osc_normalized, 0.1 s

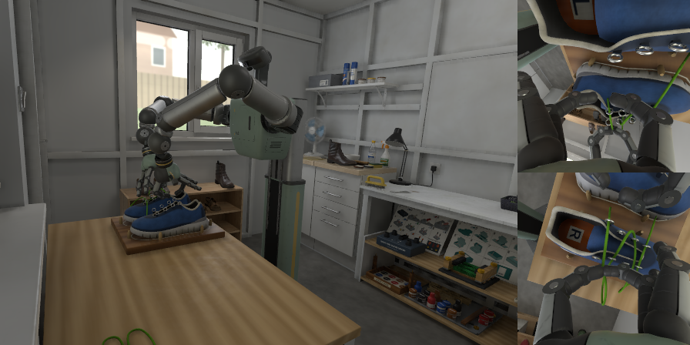R 506 -19 914, -13 40 -91, 91 41 5, 0, tips 0 -8 129, 23 78 145, 0 4 130, -23 80 145. L 481 83 911, -29 -31 -90, 96 -8 -28, 16, tips 0 18 129, 23 -101 130, 0 -16 131, -23 -102 130. Base. Camera 821 1224 1216, -53 -83 -17, -85 53 5

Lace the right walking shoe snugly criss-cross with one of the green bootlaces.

[0.000, -0.001, -0.003, 0.006, 0.003, -0.002, 1.00, 0.000, 0.000, 0.000, 0.000, 0.000, 0.000, 0.000, 0.000, 0.000, 0.000, 0.000, 0.000, 0.000, 0.000, 0.000, 0.000, 0.000, 0.000, 0.75, 0.000, 0.000, 0.000, 0.000, 0.000, 0.000, 0.000, 0.000, 0.000, 0.000, 0.000, 0.000, 0.000, 0.000, 0.000]
